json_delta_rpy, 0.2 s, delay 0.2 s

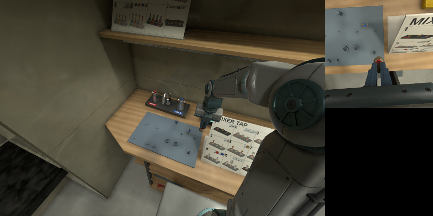R 442 121 258, 0 0 -100, 0 -100 0, 7. Base. Head 20 45. Camera 0 178 774, 67 24 -70, 34 -94 0

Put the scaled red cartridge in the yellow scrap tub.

{"arm": {"position": {"x": 39.0, "y": 18.9, "z": -13.7}, "rotation": {"roll": 0.0, "pitch": 0.0, "yaw": -5.4}, "grip": 0.00}}
